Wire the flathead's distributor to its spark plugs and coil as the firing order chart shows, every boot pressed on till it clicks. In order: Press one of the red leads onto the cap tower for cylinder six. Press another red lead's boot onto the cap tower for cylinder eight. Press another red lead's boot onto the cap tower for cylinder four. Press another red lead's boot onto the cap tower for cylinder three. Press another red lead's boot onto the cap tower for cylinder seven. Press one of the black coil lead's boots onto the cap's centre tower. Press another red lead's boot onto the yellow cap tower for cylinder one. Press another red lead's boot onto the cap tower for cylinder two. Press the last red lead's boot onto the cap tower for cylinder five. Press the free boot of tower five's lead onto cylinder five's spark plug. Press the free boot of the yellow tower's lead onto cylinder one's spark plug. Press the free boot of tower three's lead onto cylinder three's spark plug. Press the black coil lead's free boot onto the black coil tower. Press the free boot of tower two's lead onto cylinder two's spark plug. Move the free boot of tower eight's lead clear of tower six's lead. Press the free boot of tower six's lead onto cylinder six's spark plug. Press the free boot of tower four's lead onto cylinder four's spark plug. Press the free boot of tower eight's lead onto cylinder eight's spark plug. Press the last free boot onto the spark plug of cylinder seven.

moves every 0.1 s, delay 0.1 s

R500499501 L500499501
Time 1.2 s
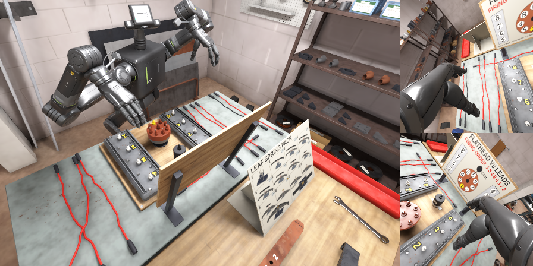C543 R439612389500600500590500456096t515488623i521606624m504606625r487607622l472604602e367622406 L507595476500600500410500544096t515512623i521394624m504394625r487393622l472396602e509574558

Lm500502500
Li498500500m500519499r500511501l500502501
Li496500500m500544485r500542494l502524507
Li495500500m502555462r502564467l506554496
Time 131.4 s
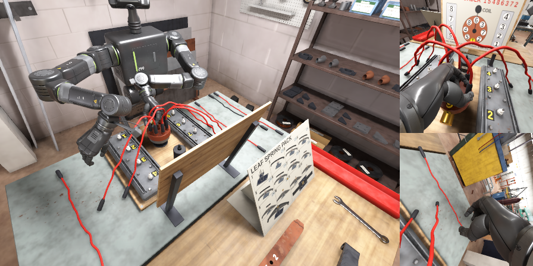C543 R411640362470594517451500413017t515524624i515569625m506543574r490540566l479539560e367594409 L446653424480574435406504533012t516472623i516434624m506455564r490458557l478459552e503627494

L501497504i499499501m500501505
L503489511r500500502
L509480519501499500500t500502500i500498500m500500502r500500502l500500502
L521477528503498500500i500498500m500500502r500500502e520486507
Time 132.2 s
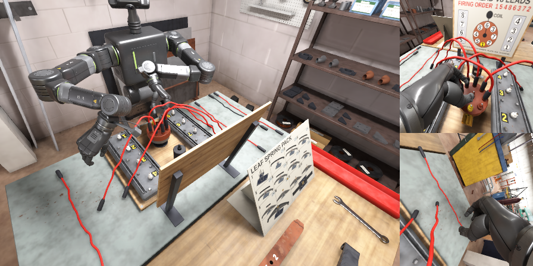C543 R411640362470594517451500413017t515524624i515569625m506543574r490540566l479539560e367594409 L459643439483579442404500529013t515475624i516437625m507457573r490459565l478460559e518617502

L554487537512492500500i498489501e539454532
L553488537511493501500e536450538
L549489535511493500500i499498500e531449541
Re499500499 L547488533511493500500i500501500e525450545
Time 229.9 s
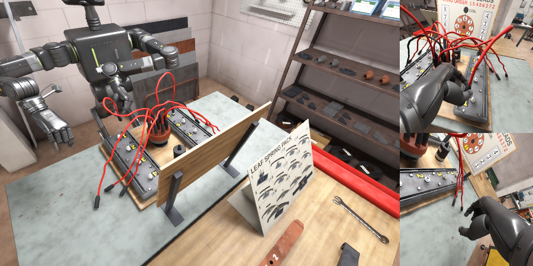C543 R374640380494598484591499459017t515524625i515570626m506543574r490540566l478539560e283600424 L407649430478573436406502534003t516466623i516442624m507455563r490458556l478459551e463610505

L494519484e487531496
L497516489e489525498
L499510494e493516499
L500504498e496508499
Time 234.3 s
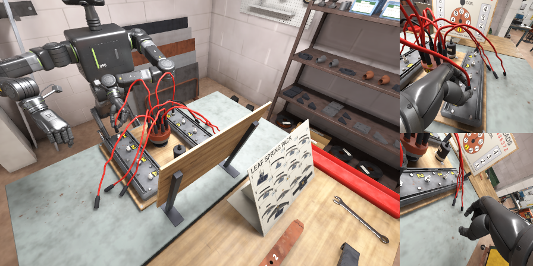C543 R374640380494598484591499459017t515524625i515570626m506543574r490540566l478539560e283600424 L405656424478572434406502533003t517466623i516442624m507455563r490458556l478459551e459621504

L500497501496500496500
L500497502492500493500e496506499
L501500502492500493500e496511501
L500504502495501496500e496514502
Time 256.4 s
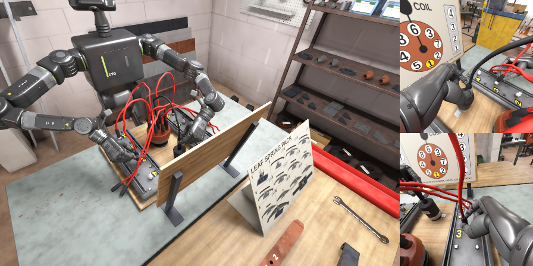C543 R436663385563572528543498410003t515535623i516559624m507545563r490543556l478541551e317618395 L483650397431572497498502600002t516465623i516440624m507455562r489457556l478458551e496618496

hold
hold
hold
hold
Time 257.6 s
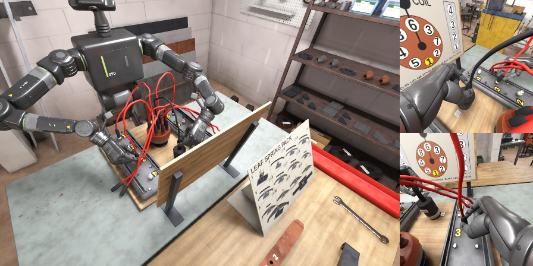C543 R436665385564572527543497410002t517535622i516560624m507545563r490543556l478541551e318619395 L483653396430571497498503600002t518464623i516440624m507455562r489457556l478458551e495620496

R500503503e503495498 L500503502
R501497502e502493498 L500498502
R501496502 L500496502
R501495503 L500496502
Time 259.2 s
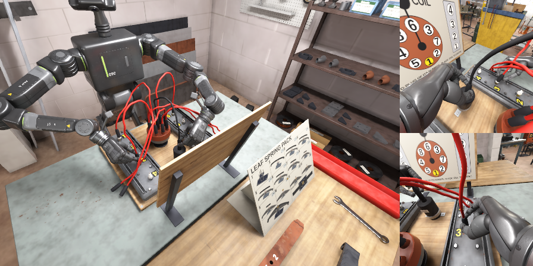C543 R436665386563573528543498410008t515531623i516563625m507545563r490543556l478541551e318618395 L484652396430572498499502600007t516468624i516436625m507455562r489457556l478458551e495619496

hold
Rt500497501i500501501m500499504r500498503l500500502 Lt500504500i500499500m500501505r500501502l500501501
Rt500497501i500501501m500498507r500499503l500499503 Lt499504500i499499500m500501506r500502506l501503503
R499498501t500497501i500502501m500498507r500498506l501498506 L501497502t499503501i499499501m499500506r500502504l501502506
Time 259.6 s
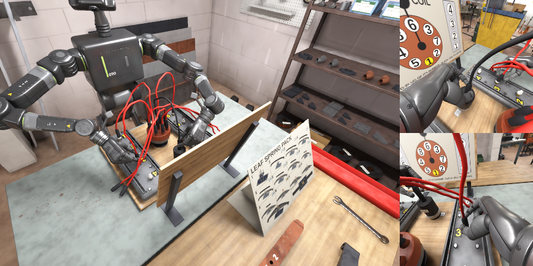C543 R436665386563573528543498410012t515528624i516565625m507544566r490542558l478541553e318618395 L483653396430572498499502600011t516472624i516435625m507456566r490458558l478459552e495619496

R493491498m500498504r500499504 L508490502i499499501m499499504r500501507l501501504
R486484495500500501500t500497500i499503500m500499503l500500503 L517480502500499500500t500503501i500497501m499499504r500501505l500500502
R479484490498501505500m500500502r500500502l500500502 L524468503501497499500t500502500i500498500m500500502r500501505l500500502e502477496
R474488485495503510500t500498500m500500502r500500502l500500502 L529459505501495497500m500500502r500500502e505471499
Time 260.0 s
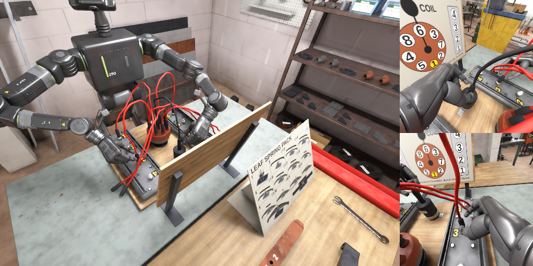C543 R431660383561575527542498409015t515525624i515568625m507542571r490541562l478540557e313614396 L489645397431572497497501600016t515475625i515431626m506455571r490460565l478460556e495614495

R475496484492505514500m500501502r500500502 L531454507502493495500m500500502e506469503
R478502484491505515500r500500502 L531451509502492494500l501500502e506467506
R481508485491505516500l501500501 L534454514503490493500
R482508484491506517500m499501501 L537461520503489493500m500501501
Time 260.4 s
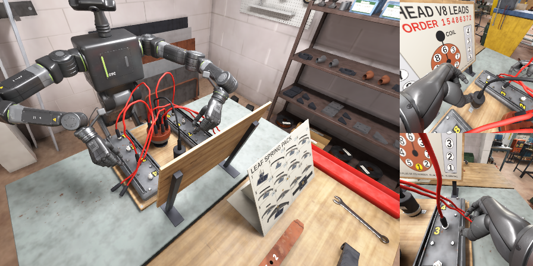C543 R421662375546588514536496407017t515524624i515569625m507543573r490541565l479539559e311610396 L503627400438578492485499599017t515475624i515431626m506455573r490459566l479460559e499601498

R482508485491506517500r500499501 L538480530504488492500
R482508486492505516500 L538498538504488492500m500501501
R483508486491505516500 L536514542503489493500m500500501
R485509486491506517500 L533523543503490494500e518506546
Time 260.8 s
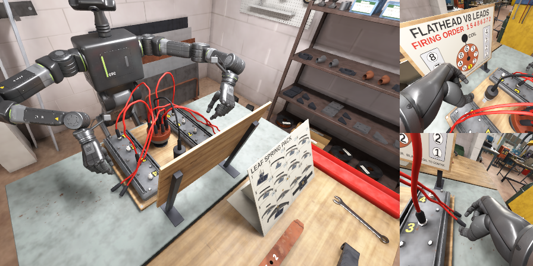C543 R413666368525597499530492405017t515524624i515569625m506544574r490540566l479539560e314610395 L519624413448584486468496595016t515475624i515431626m506457574r490459566l479460559e507598514

R488511487491506517500 L531527542503491494500e514506544
R492513489491506516500e524501492 L530527542503491494500e511506543
R502516494491505516500 L528529540503491494500e507509540
R510518498492505515500 L528531540503491493500e505509538
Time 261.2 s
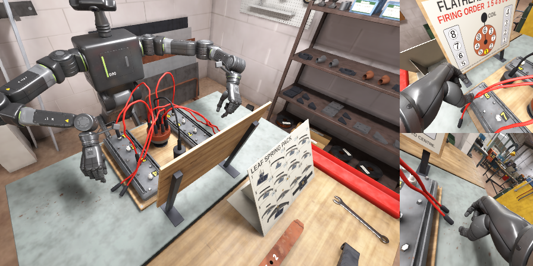C543 R409672362501599486525486404017t515524624i515569625m506544574r490540566l479539560e324611392 L532636430458589484455495589016t515475624i515431626m506456574r490459566l479460559e511601532

R514518501494504511500 L526534538503491494500e503510534
R513515501496503507500 L525537537503490494500e501510533
R508509501 L522539536503490494500e500509530
R503504501499500501500 L520540534503491493500e499509526
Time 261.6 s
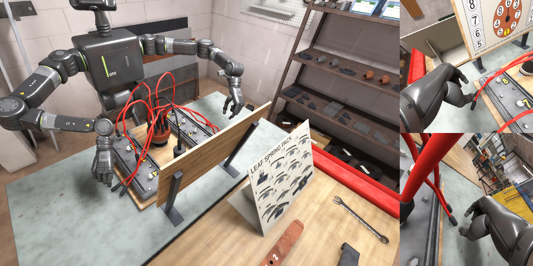C543 R414678362489597480523483404017t515524624i515569625m506544574r490540566l479539560e336614390 L543652446468593482443496582016t515475624i515431626m506456574r490459566l479460559e512605546

L518542532502491493500e498510524
L515543528503491494500
L506542517503490494500
L495537503503491494500
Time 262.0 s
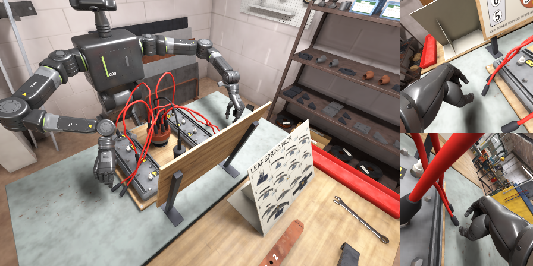C543 R414678362489597480523483404017t515524624i515569625m506544574r490540566l479539560e337615390 L550670457479596483432498574016t515475624i515431626m506456574r490459566l479460559e511609553

L487527492502494495500
L486515487501497497500
L490507491
L494502496
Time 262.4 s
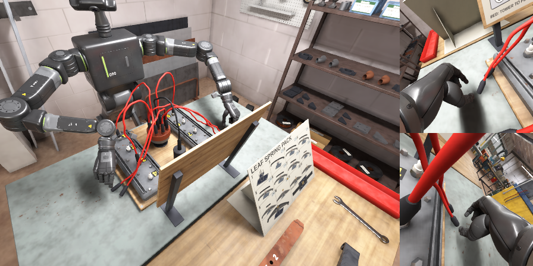C543 R414679362489597480523483404017t515524624i515569625m506544574r490540566l479539560e337615390 L545679453484597484428500570016t515475624i515431626m506456574r490459566l479460559e511611550

R499499501
hold
hold
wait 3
L499499500
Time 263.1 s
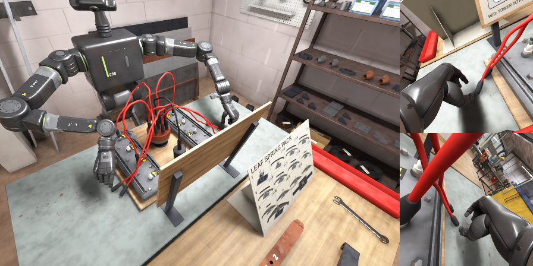C543 R414679362489597480523483404017t515524624i515569625m506544574r490540566l479539560e337615390 L545679453484597484428500570016t515475624i515431626m506456574r490459566l479460559e511611550

R498499500 L499499499
L499499499500499500500
hold
R499499500
hold
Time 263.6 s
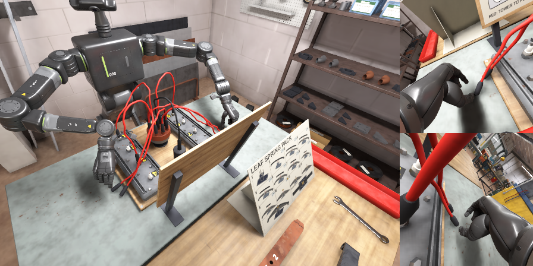C543 R413679362489597480523483404017t515524624i515569625m506544574r490540566l479539560e336615390 L545679452484597483428500569016t515475624i515431626m506456574r490459566l479460559e511611550

R500500500 L498499501
R503504501500498500500 L496500500502495499500
R506509501500496501500 L495501498504490497500
R506511501500496501500 L493501496505485496500
R506511500 L492503495505483496500e501498483
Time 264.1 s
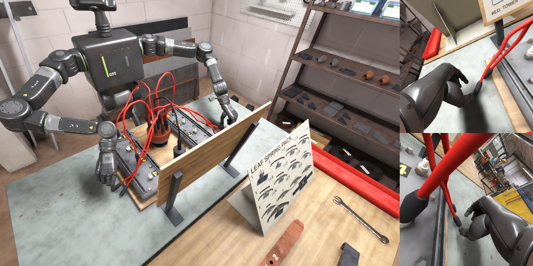C543 R416682362488597479527483405017t515524624i515569625m506544574r490540566l479539560e338616390 L543680452489598486420500559016t515475624i515431626m506456574r490459566l479460559e512611548

R507510501 L491504494505482496500e500501480
R506508501t500502500i500498500 L492505492505484496500e499504478
R503504501t500504500i500496500 L492507490503490498500e499505478
L493509490502496499500
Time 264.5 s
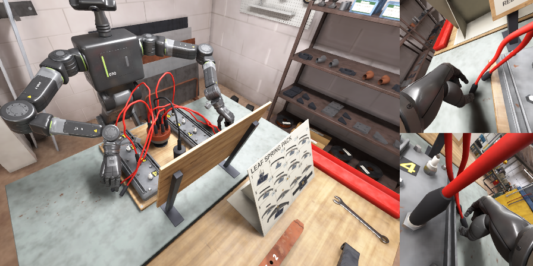C543 R418686362488597479527483405015t515526624i515568625m506544574r490540566l479539560e341618390 L540683448496600491409500541016t515475624i515431626m506456574r490459566l479460559e511612539

Rt500499500i500501500 L496505494
Rt501508498i501491498m500500499r500500499l500500499
Rt500501500i500498500m500500501r500500501l500499500
R500499501t500505499i500495499m501500500r500500499l500500499 Lt500498500i500503500
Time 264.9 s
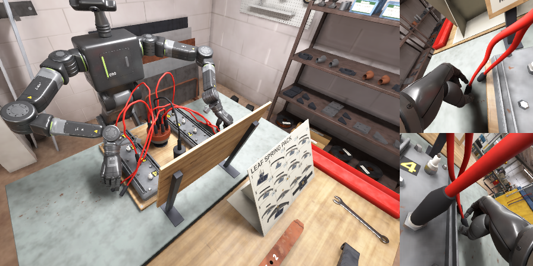C543 R418686362489597479527483405007t516531623i516562624m506543573r490540565l479539559e341618390 L540684447497600492408500540016t515475624i515431626m506456574r490459566l479460559e511613537

Rt501514496i502487496m500500498r500501498l500500498 Lt500497499i500504499
Rt500501501i500498501m500500501r500500501l500500501 Lt501485497i502516496m500500498r500500498l500500499
Rt500500501i500499500m500500501r500500501l500500501 Lt500497500i500503500m500500501r500500501l500501501
Rt501514496i502486495m500500499r500500499l500500499 Lt500490497i501510497m500500499r500500499l500500499
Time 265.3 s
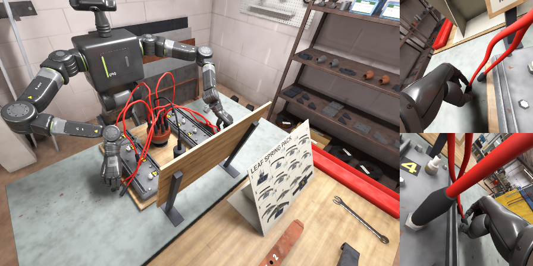C543 R418686362489597479527483405005t515532624i516561625m506543574r490540566l479539559e341618390 L540684447497600492409500540005t516468623i516439624m506456573r490460565l479461559e511613537

Rt503528488i505473487m500500497r500500497l501500497 Lt502482493i503518493m500500497r500500497l500500497
Rt504531485i506472485m500500497r500500497 Lt503474489i505525488r500500497l501500497
Ri506472485m500500497r500500497l501501497 Lt503472487i505528486m500500497r500500497l501499497
Rt504532484i506469483m500500497r500500497 Lt503472487m500500497r500500497l501499498
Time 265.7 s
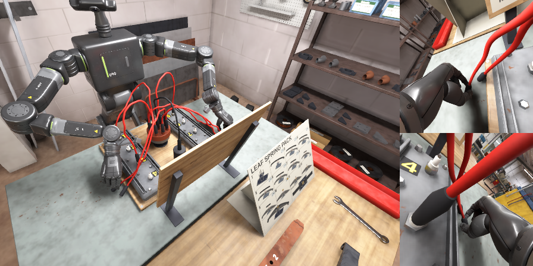C543 R418686362489597479527483405002t515535623i516559624m506544571r490540562l479539556e341618390 L540684447497600492409500540002t516466622i516441624m506456570r490460562l479461556e511613537

Ri506469484m500500497r500500497l500500498 Lt503470486i506530484m500500497l501499498
R499497500m500500497r500500497l500500498 Li506531484m500500497r500500497l500500498
R497491500 Lt504470486m500500497r500499497l500500498
R495485500i506468483m500500497r500501497l500501498 L499498501
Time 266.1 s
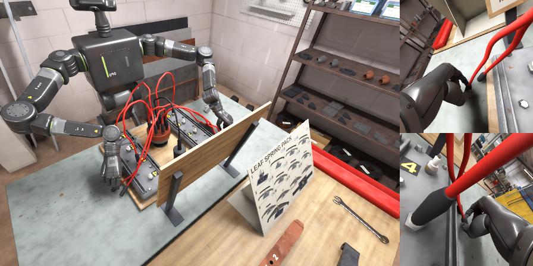C543 R418684362488597479527483405002t515535623i516560624m507544567r490540559l479540553e340618390 L540684447497600492409500540002t515466623i516441624m506456567r490460559l479460553e511613537

R494483500 L500492504m500500497r500499498l500499498
R494485501m500500497l500501498 L502486506
R496489501 L503483507
R498494501m500501498r499501499l500501499 L502485506m500499498r500499499l500499499
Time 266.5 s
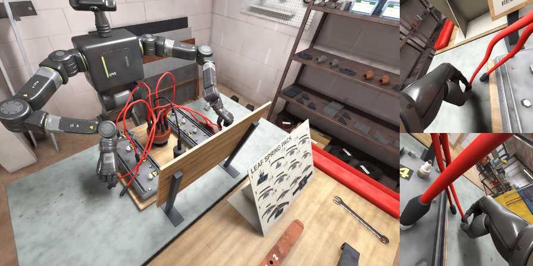C543 R416679362489597479527483405002t515535623i516560624m507544564r490541557l478541551e338615390 L540680448497600492408500540002t515466623i516441624m507456564r490459557l478459551e512611539

L501489504
L500494502
Rr500502499
hold
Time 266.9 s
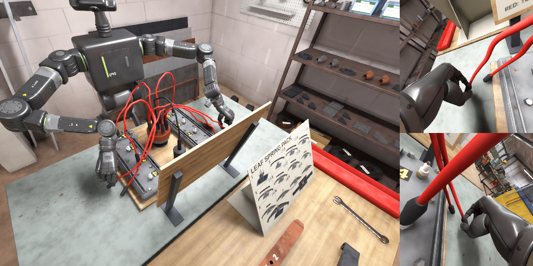C543 R416679362489597479527483405002t515535623i516560624m507545563r490542556l478542551e337615390 L541678449497600492409500540002t515466623i516441624m507455562r490458556l478458551e512610541

hold
R500489500501497498500 L500499510501504499500
R501477499504494496500e487486500 L502499519502508499500
R501462498507491494500e479479501 L503498528502511498500
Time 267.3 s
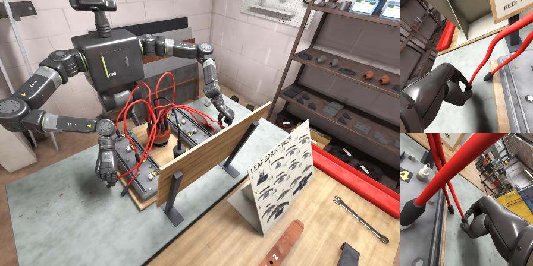C543 R416675361492598481531485406002t515535623i516560624m507545563r490543556l478542551e335613390 L541678453497600494411500545002t515466623i516441624m507455562r490458556l478458551e512610545

R502452499509489493500e476477502 L502498530502513498500
R503446498510487492500e474479504 L503499531503514498500
R503444497511486491500e476481505 L503500529503515498500
R503443497511487491500e483481504 L502505523503515498500
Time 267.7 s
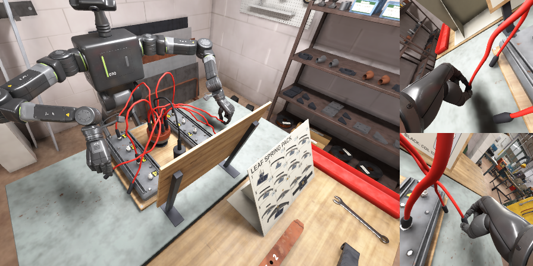C543 R418654361505600495546493411002t515535623i516560624m507545563r490543556l478542551e325604391 L543677465499600497422501562002t515466623i516441624m507455562r490458556l478458551e511607557

R503443499510487492500e486483504 L501514517503514498500
R504442503509489492500 L500517509502510498500
R503442506508491493500 L500514503501506499500t503476491i504523490r500499499
R502447511507494496500 L498512501t501492497i501508497r500499500
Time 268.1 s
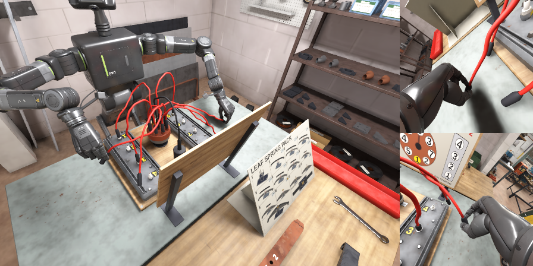C543 R420630362515598510559499419002t515535623i516560624m507545563r490543556l478542551e321597392 L543684470502600501432500573003t515466623i516441624m507455562r490458556l478458551e510608560

R501445515506497497500 L500502500t500501500i499500500r500501500
R501446520505499497500e507482500 Lt500501500i499499500r500501500
R499449525504500497500e503479502 Lt500502500i500499500
R494461534505499496500e494486504 Lt500502500i500498500
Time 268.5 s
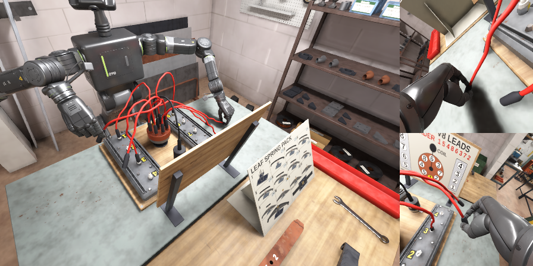C543 R421609370519597517561502421002t515535623i516560624m507545563r490543556l478542551e323590392 L543685470501600501432500574006t516468623i516439624m507455562r490458556l478458551e510609560

R487478540506496495500 L500496501i500498500
R481504541507494493500 L502488503t500502500
R479526538507493492500 L506478503t500504500i500496500m500500502r500501502l500501501
R482541533507493492500 L514473493499501501500t499505501m500501507r500501506l500502504
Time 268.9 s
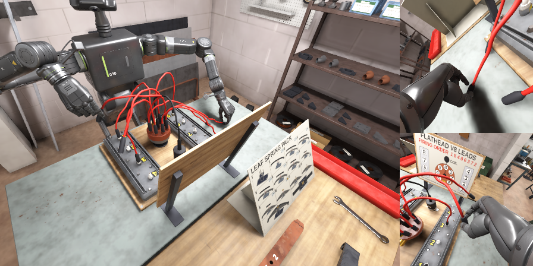C543 R415608387526593526567503425002t515535623i516560624m507545563r490543556l478542551e312593396 L545681471501600501432500574010t515471623i516436624m507455563r490458556l478458551e510608562

R488547529507494491500 L522474480497503503500i499496501m500502508l501503504
R497551523508494490500 L524480466495504505500t500503501i499497501m500501507l501501505e506495468
R504553518509495490500 L520489459495505506500m500500505r500500502
R509554514509495490500 L506498457495505506500i500499500m500500502r500500502l500500503
